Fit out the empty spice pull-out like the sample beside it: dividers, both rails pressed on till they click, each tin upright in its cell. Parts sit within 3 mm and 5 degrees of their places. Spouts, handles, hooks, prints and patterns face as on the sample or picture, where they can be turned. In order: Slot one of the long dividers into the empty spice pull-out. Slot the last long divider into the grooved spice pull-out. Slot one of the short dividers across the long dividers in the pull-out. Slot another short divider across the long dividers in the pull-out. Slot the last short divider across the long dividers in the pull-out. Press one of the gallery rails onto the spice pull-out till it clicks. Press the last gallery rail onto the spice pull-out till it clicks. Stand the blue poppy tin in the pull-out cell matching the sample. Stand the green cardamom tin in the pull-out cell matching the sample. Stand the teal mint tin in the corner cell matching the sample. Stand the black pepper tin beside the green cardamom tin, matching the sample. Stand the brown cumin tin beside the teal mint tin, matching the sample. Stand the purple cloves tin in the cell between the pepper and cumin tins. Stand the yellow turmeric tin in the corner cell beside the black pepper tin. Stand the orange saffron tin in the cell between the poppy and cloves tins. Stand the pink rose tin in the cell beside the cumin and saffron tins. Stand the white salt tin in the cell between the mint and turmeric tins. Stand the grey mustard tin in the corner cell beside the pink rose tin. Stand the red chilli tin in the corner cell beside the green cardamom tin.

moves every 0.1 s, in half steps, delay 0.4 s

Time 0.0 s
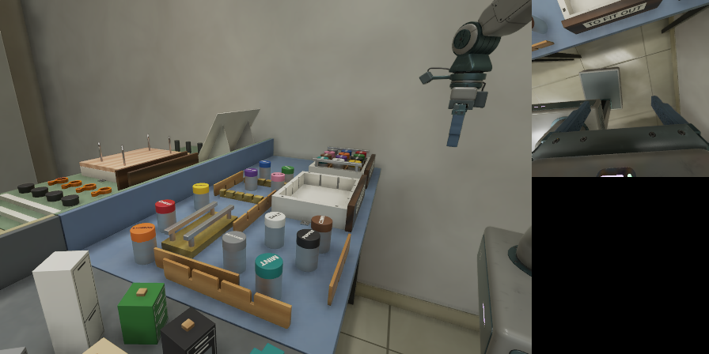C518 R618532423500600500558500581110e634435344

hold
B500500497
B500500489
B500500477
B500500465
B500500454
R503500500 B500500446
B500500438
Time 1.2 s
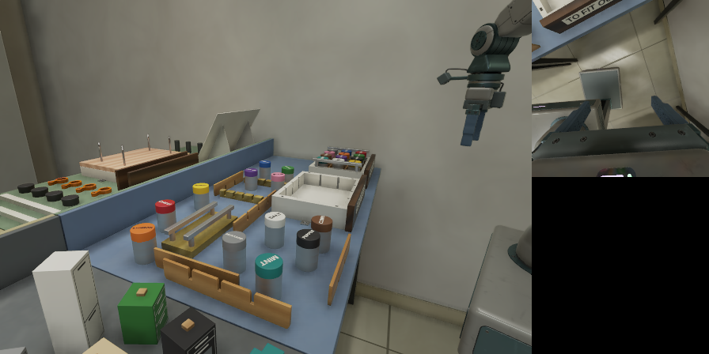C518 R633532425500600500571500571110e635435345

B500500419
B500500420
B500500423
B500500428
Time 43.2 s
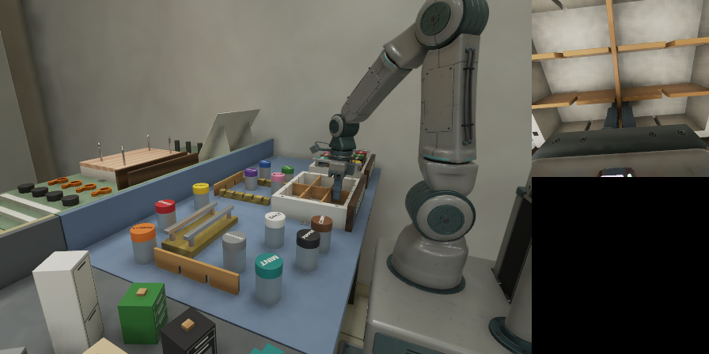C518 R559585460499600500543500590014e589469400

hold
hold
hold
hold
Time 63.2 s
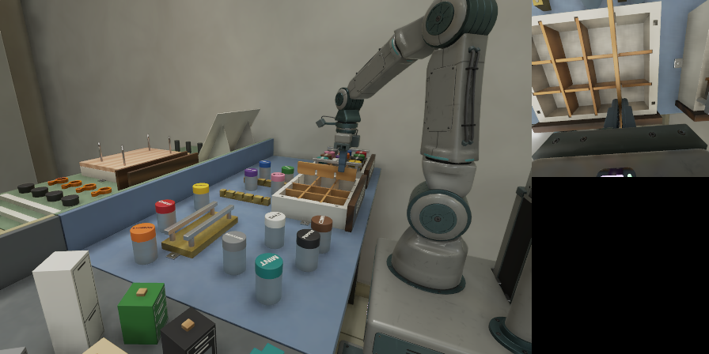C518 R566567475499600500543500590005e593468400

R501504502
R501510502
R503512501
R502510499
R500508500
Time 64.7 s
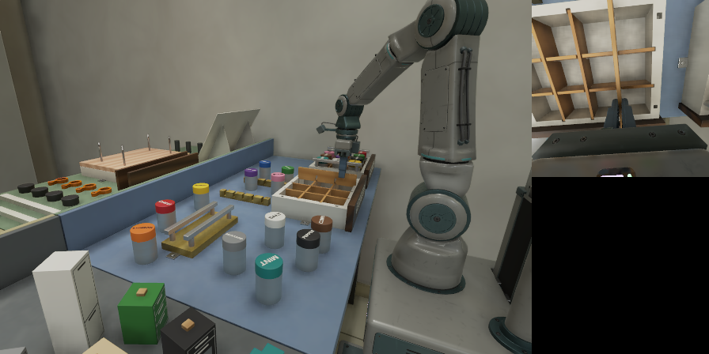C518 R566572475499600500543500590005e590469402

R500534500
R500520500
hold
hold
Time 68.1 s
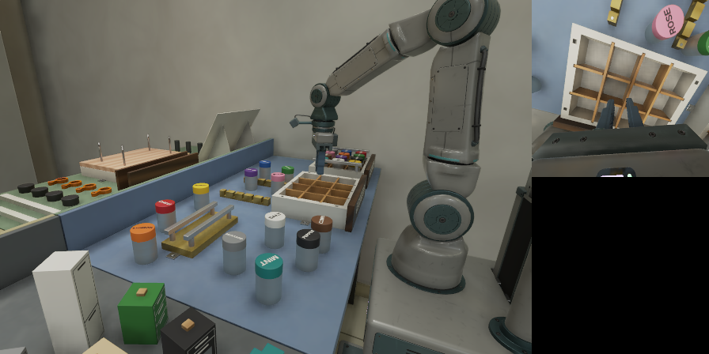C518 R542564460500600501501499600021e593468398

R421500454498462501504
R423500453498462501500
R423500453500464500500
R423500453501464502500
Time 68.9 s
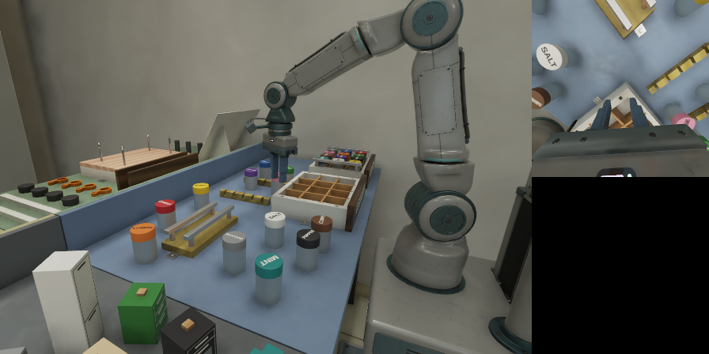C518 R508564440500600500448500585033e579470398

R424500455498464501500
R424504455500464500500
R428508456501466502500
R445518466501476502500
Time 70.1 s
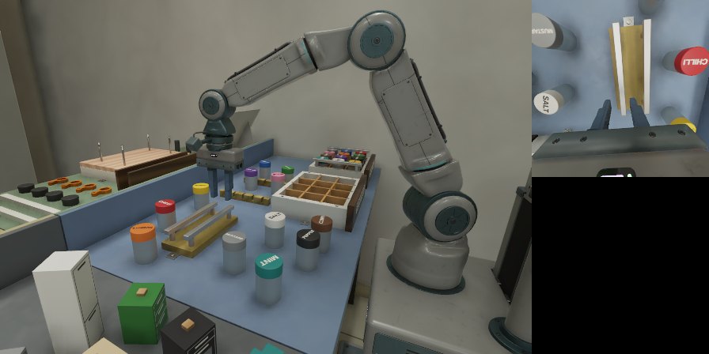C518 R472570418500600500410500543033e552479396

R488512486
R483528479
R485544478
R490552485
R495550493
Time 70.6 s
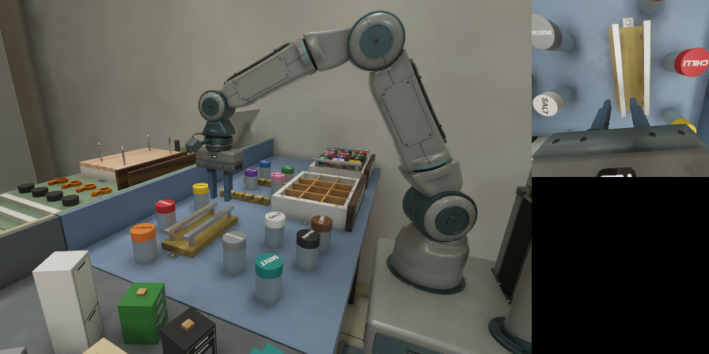C518 R471571417499600500410500543033e552479396

R500538500
R500524500
R500510500
hold
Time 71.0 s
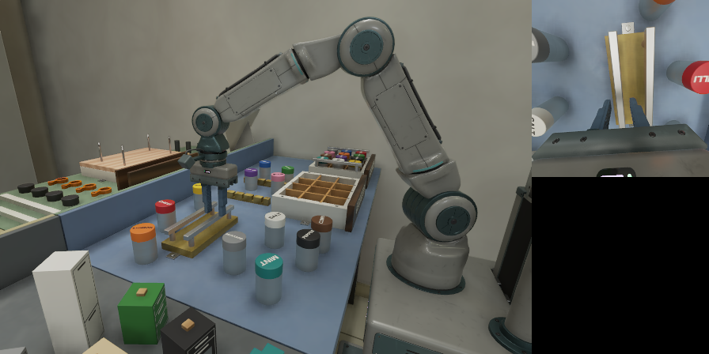C518 R468580413500600500410500543033e547482395

hold
R500500500502500499467
hold
R500500500
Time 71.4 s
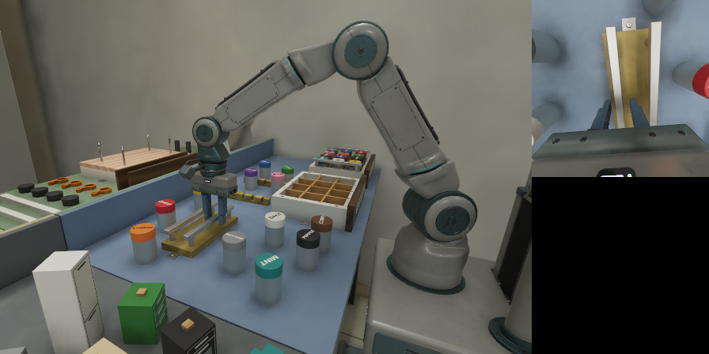C518 R468584413499600500410500543033e545484395

hold
hold
hold
R500484500
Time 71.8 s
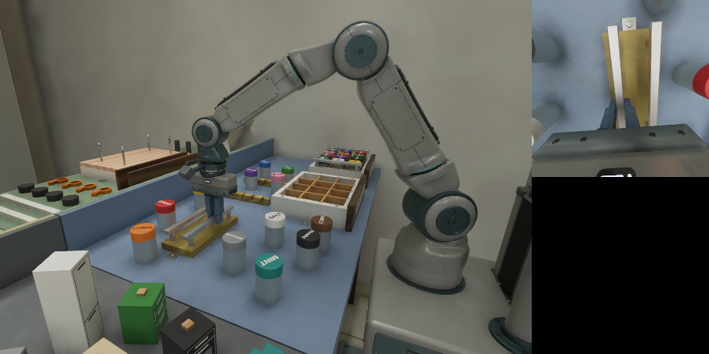C518 R468584413500600500410500543013e544484395

R503466501500502500500
R508446503500510500500
R516438507500522500500
R530442510500530500500
R543454515500536500500
R552466518500538500500
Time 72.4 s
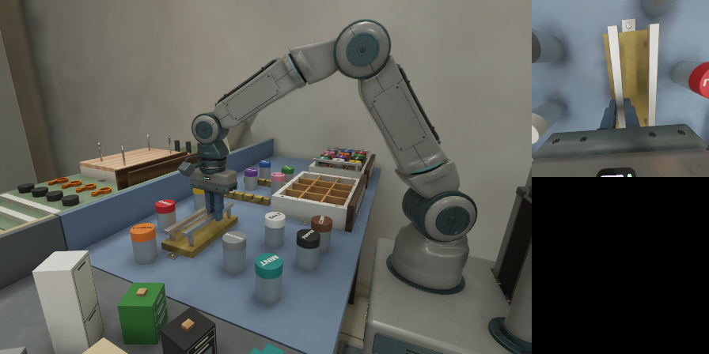C518 R469581413500600500410500544013e546483395

R557476518500538500500
R560482521500538500500
R560488521499538498500
R561492523499538498500
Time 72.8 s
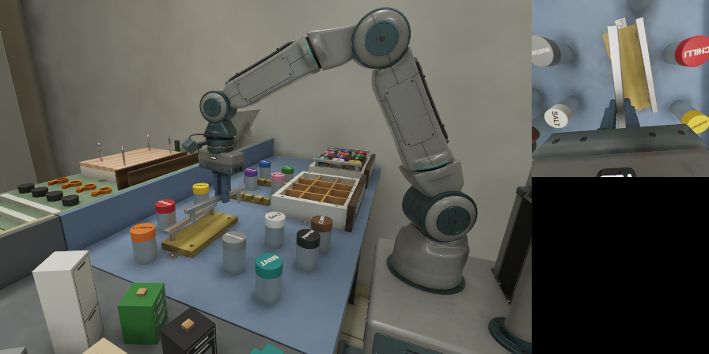C518 R475569415499600500421499561013e554478394

R560494521500538500500
R561494523500538500500
R562496520500538500500
R562500520499538498500
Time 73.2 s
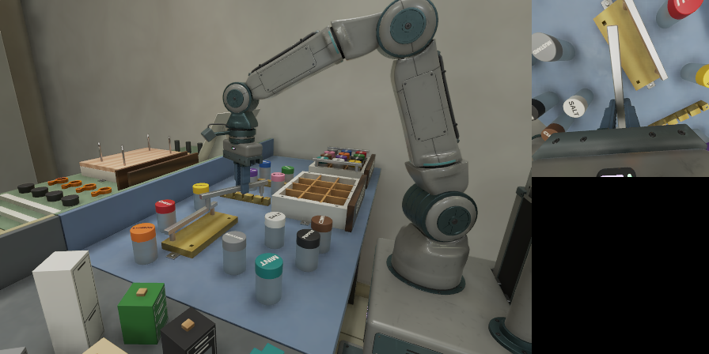C518 R487565420500600500442500581013e565473394

R563500522499536498500
R561500523500538500500
R561498523500538500500
R560498521502538499500
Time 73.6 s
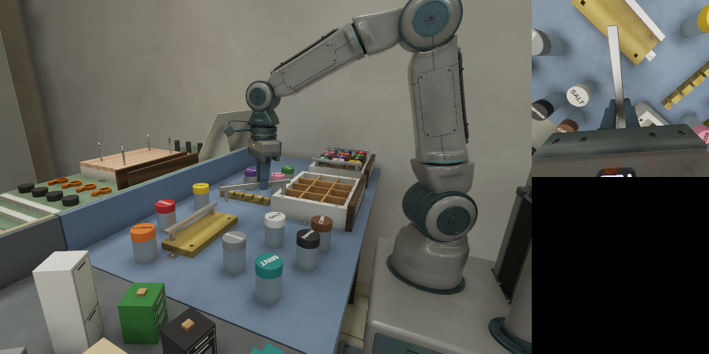C518 R500564424499600500467500594013e576470395

R560500521502538499500
R562500520500538500500
R563500522500536500500
R561500523499536498500
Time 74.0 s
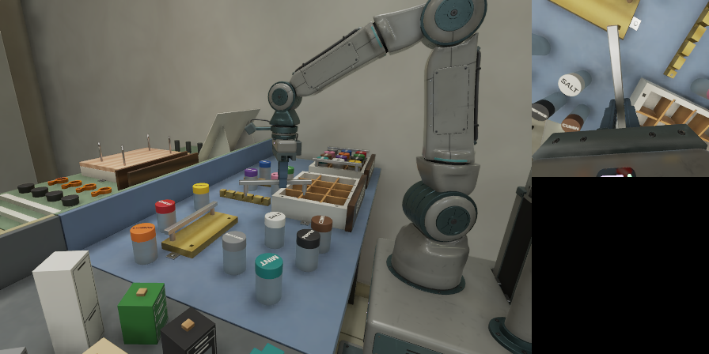C518 R514564429499600500495500600013e587469395

R558502522499536498500
R548508517500528500500e536502503
R537514511500516500500
R520512507
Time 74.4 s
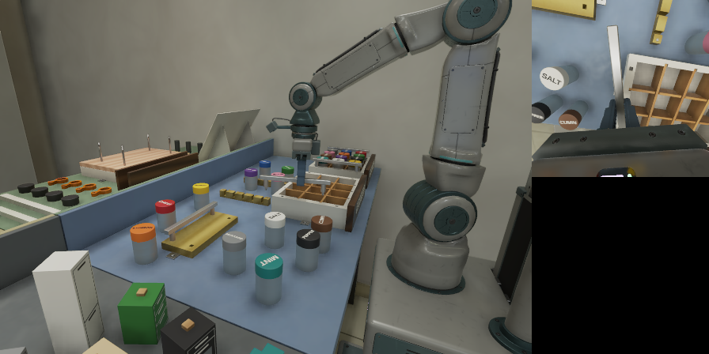C518 R527564433499600500523500597013e598468395

R506508504
R500504500
hold
hold
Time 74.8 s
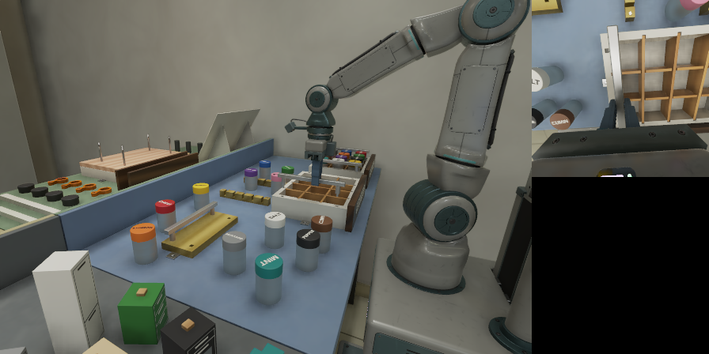C518 R538566437500600500542501591013e605468395

hold
R492500486
R486500471
R486502471
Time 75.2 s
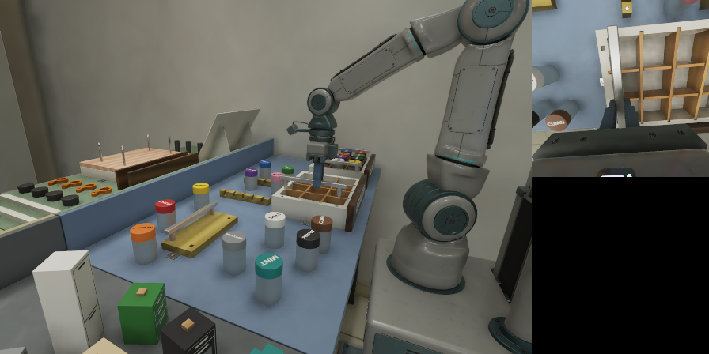C518 R538567438500600500543500590013e605468395

R490502480
R494512491
R499522496
R500524500
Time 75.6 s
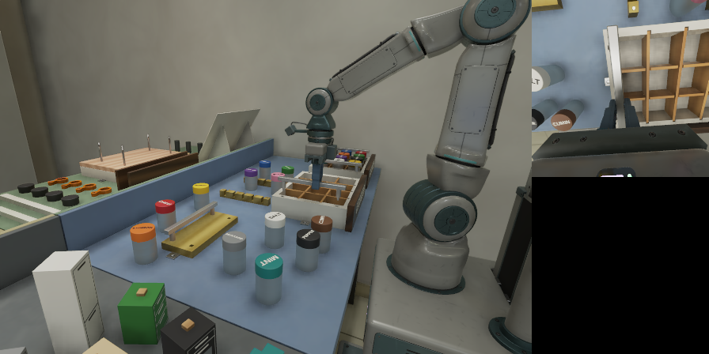C518 R536567434500600500543500591013e605468395

R500518500
R500514500
hold
hold
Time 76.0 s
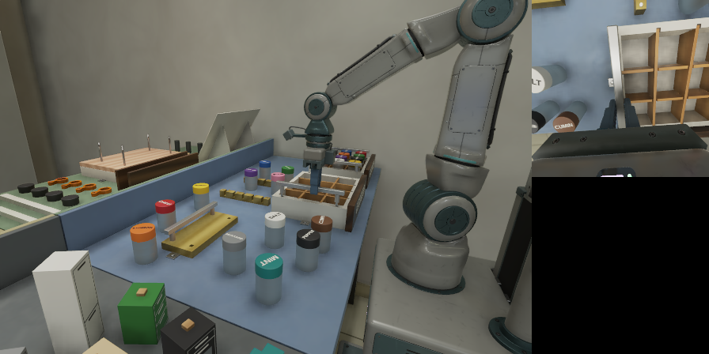C518 R536571432500600499543500590013e603468395

R501508502
R501502502
hold
R503502503
R503504501
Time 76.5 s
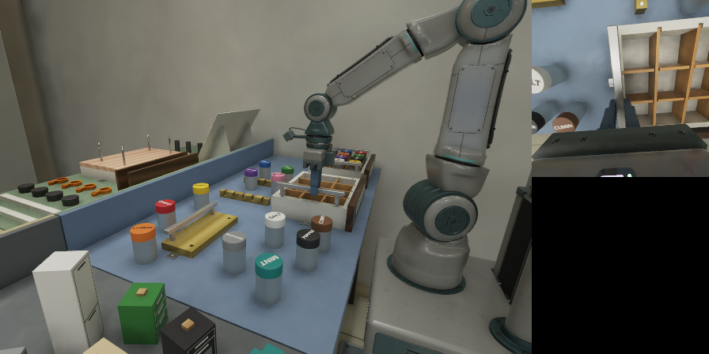C518 R535571432500600499543501590013e603468395

R501504502
R500506500
R500506500
hold
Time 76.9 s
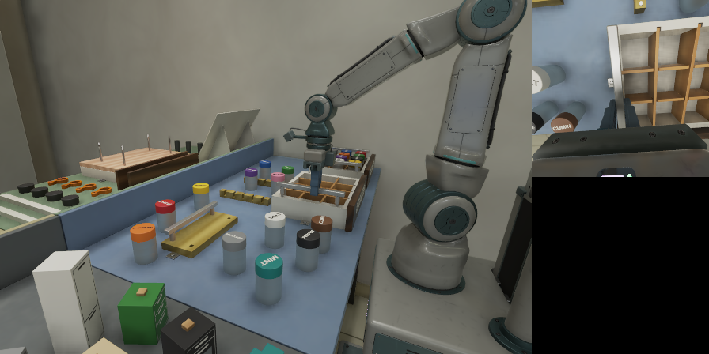C518 R536571432500600500543500590013e603468395

hold
hold
R500506500
R500512500
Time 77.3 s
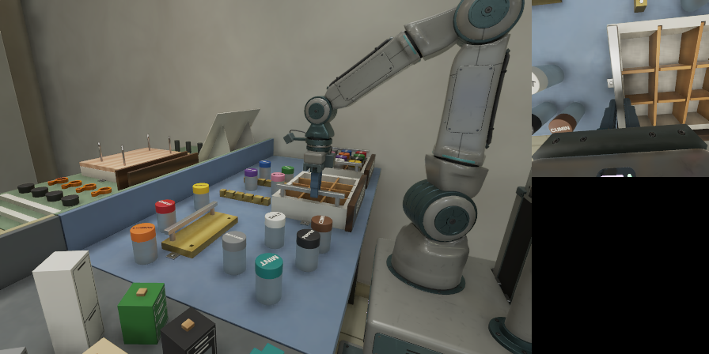C518 R536573432500600500543500590013e602468395

R500516500
R500522500
R500528500
R500530500
R501528502
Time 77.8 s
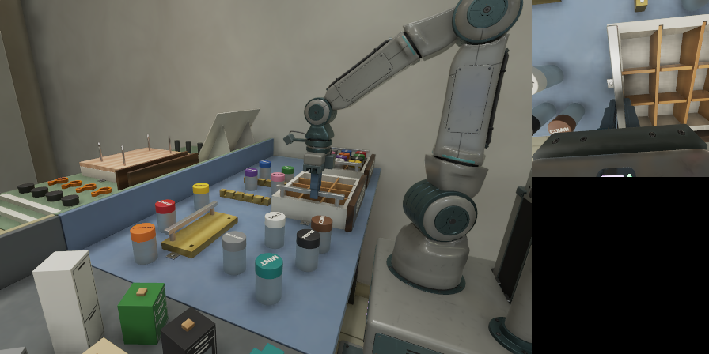C518 R536573432500600500543500590013e601468395

hold
hold
hold
R503510501
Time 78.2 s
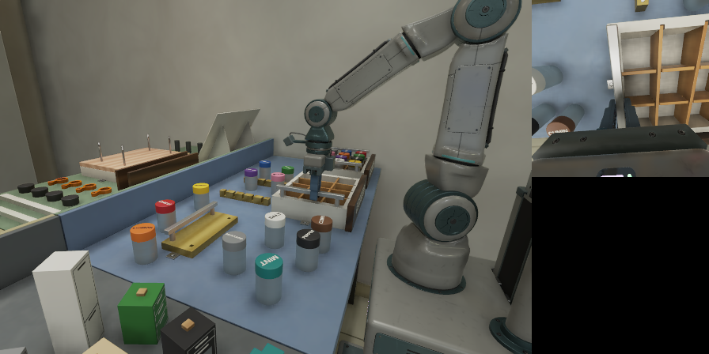C518 R536574432499600500543500590014e600468395

R503502501
R503498501
R503496501
hold
hold
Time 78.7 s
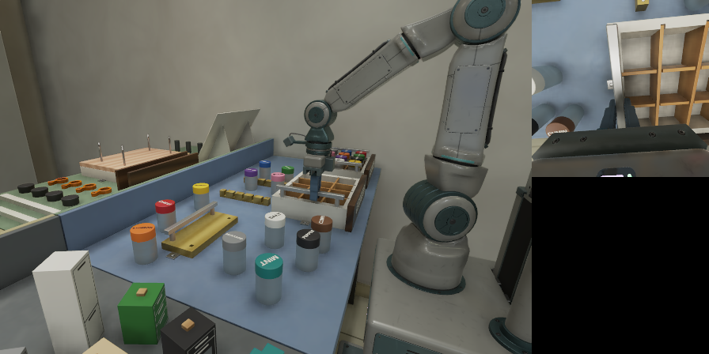C518 R536575432499600500543500591013e600468395

hold
R501496502500502500513
hold
hold
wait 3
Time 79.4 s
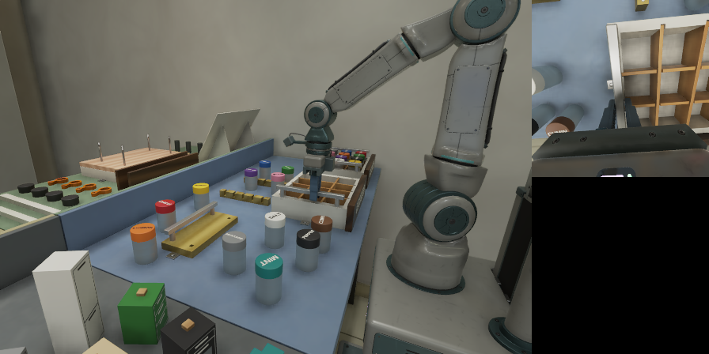C518 R536575432499600500543500590026e601468395

R502484499
R500468500
R495454498
R485450495502506499500
R466460490502518499500
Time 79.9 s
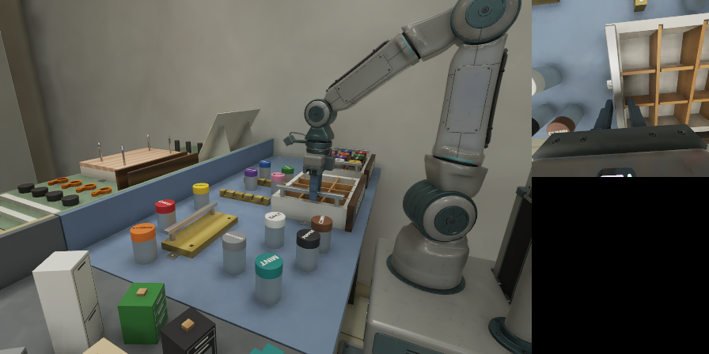C518 R536574432500600500543500590026e601468395

R446478483499528498500
R433492479497534499500
R431498478500536500500
R431500478501536502500
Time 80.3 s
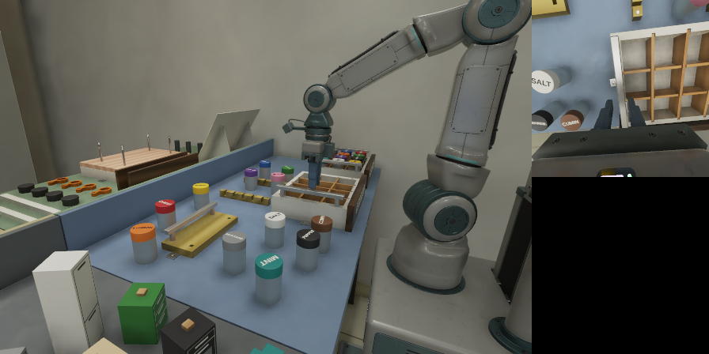C518 R534564432499600501546500589026e605468394

R429500479501536502500
R431500478500538500500
R431500478498538501503
R429500479498536501500
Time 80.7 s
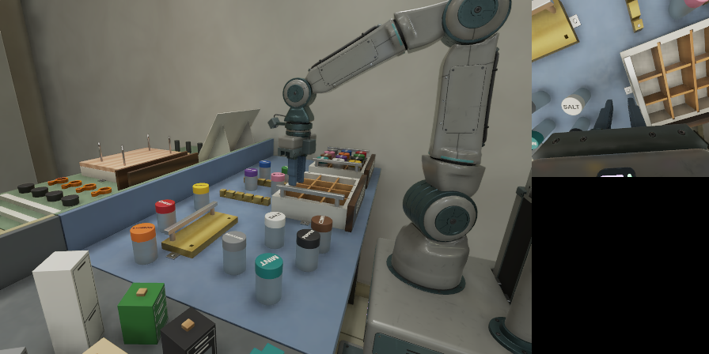C518 R519562427500600500567500574026e595468395

R429500479501536502504
R431500478501536502500
R431500478500536500500
R432500480500538500500
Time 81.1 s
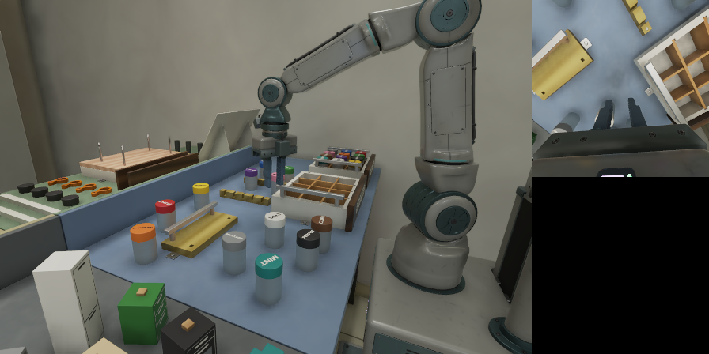C518 R504562422500600500585500553029e583469395

R429500479501538502503
R431500478501536502500
R431500478500536500500
R429500479498536501500e441528481
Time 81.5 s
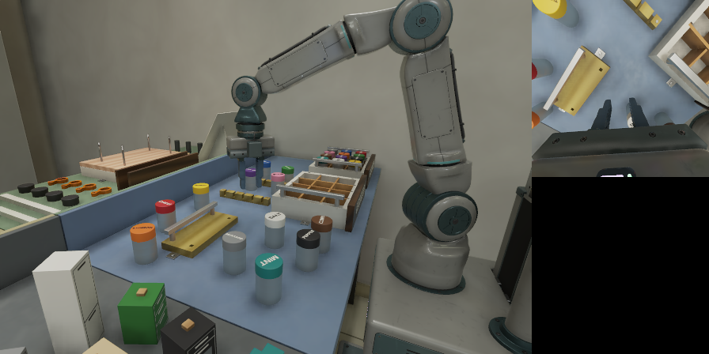C518 R489562418500600500596500528031e570472394

R429500479499538503500e441530481
R429502479501538502500
R432504480500536500500
R432510480500536500500
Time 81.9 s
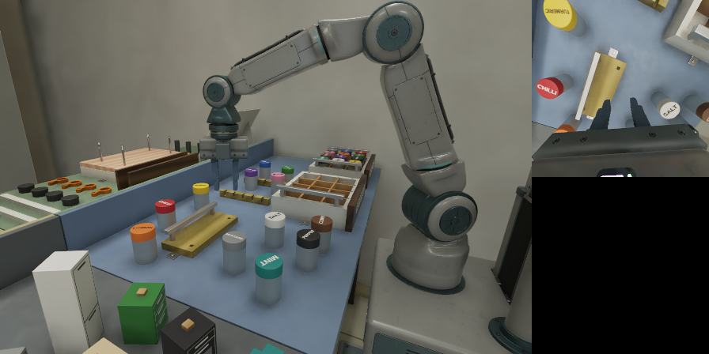C518 R474562413500600500600500500034e557476392

R434516481500534500500
R451528485501526502500
R470534490501516502500
R486526497
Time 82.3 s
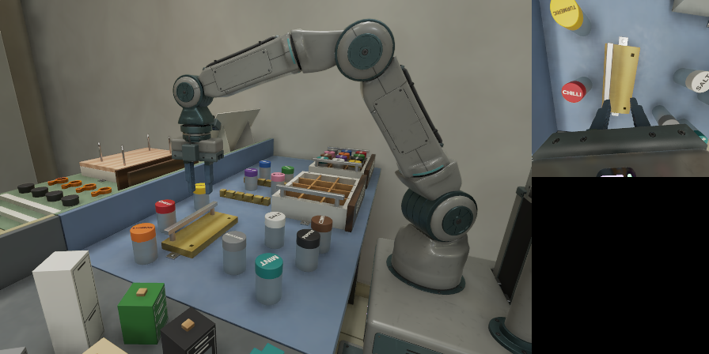C518 R459563409500600500596500473034e544484388

R496516500
R500506500
hold
R500500500
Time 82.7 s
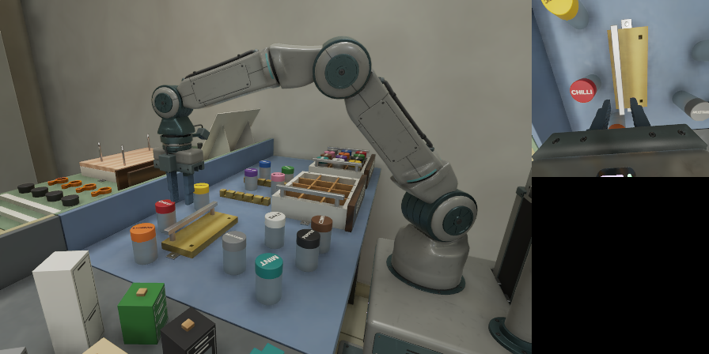C518 R450569406500600500590500457034e535491386

hold
R501500502
R506504509
R510512515
R513528521
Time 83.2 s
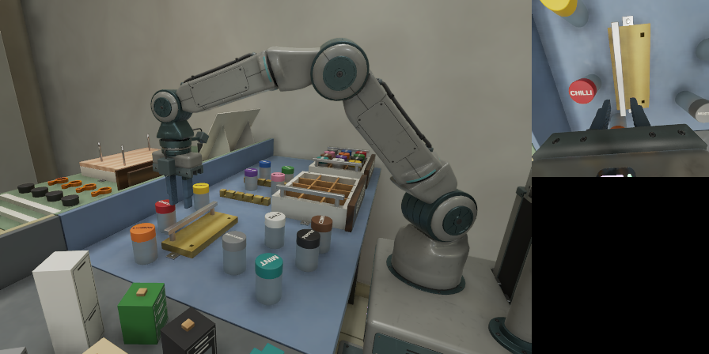C518 R449570406499600500590501457034e534492386

R512544523
R509552516
R504548505
R500538500
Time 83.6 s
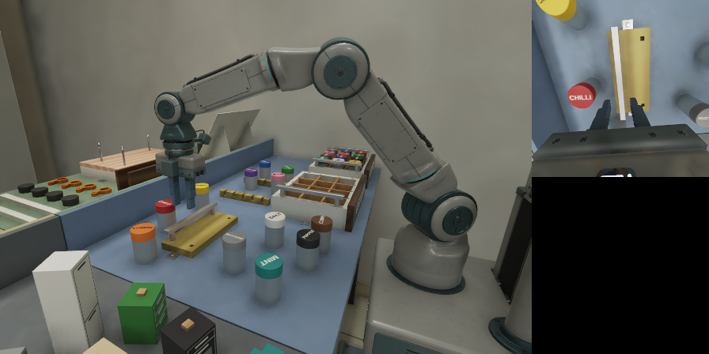C518 R451572408499600500590501457034e534491386

R500524500
R500510500
hold
hold
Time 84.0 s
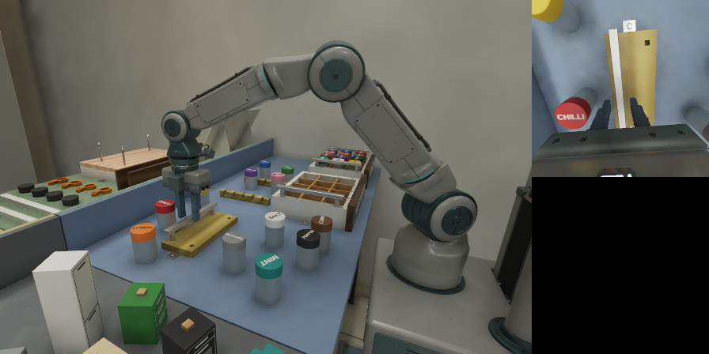C518 R452582410499600500590501457034e533493387

R500500500497500499466
hold
R500500500500500500500
R500500500
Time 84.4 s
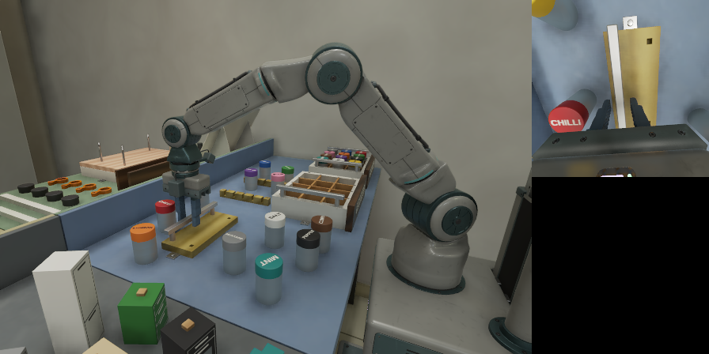C518 R452584410499600500590501457034e532494387

hold
hold
R500484500
R503464501500498500500
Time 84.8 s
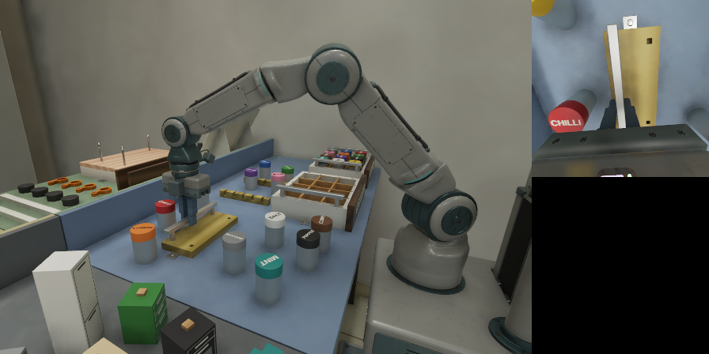C518 R452584410500600500590500457013e531494388

R509434507500490500500
R522414517500482500500
R546414533500474500500
R569430548500468500500
R581450558500464500500
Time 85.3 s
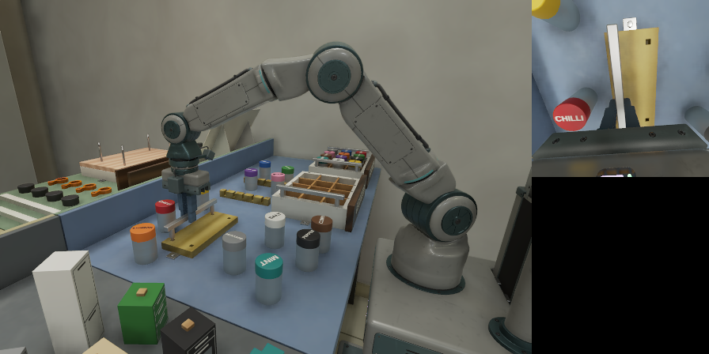C518 R452581410500600500591500458013e533493388

R587466562501464497500
R590478563501464497500
R591486565500464500500
R591492567500464500500
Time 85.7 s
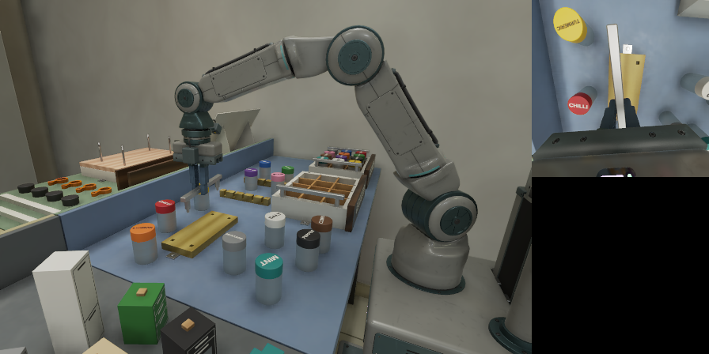C518 R461564417499600500597501475013e544484391

R593496566499466498500
R593498566501466497500
R591498567502464499500
R591498565500464500500
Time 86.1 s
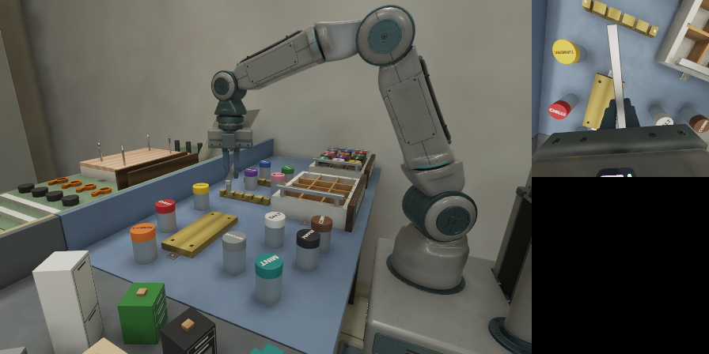C518 R480559431499600500600501502013e559476396

R591500565500464500500
R591500567500464500500
R591500567502464499500
R593500566501464497500
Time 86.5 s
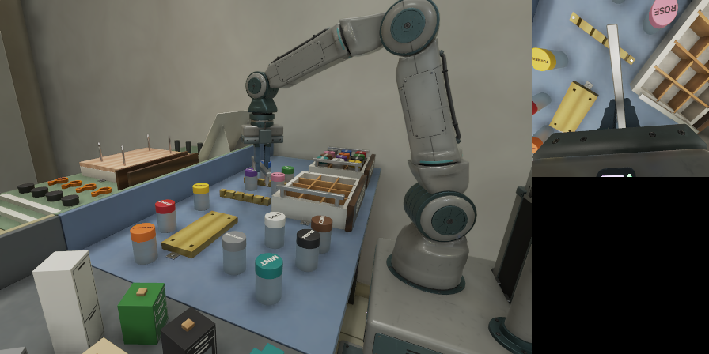C518 R500558445500600500596500528013e571472399

R593500564499464498500
R591498565500464500500
R591498567500464500500
R591500567500464500500
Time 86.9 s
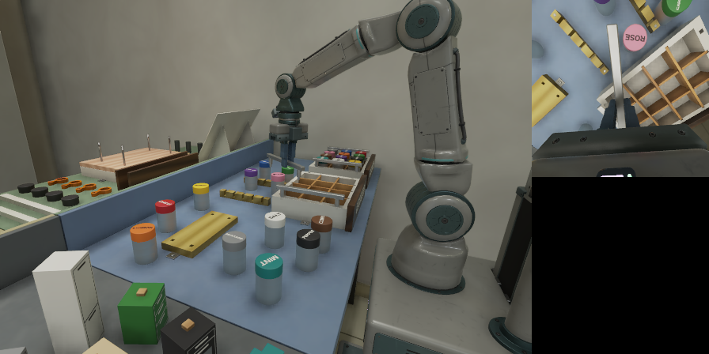C518 R520558459499600500585501552013e580470401

R591504565502464499500
R588512564502464499500
R582522560500466500500
R557536544500478500500
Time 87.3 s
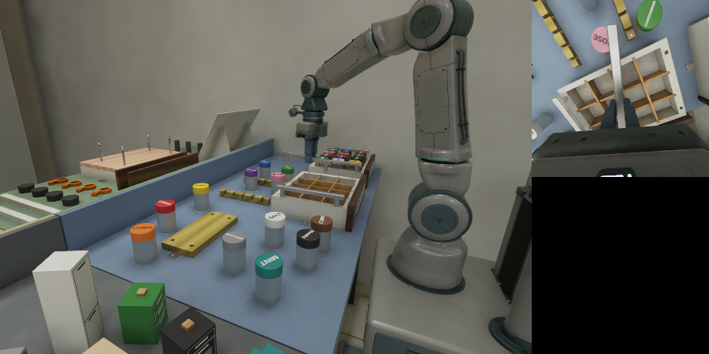C518 R540558473499600500568500573013e585469403

R533540523502490499500
R512528508
R503514501500498500500
hold
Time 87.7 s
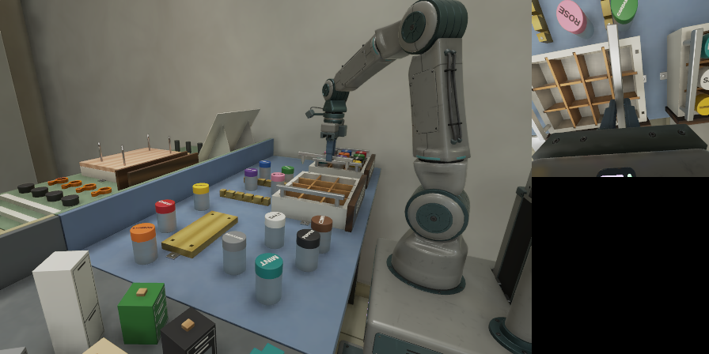C518 R559561487500600500547500588013e584470408

hold
hold
hold
R506504515
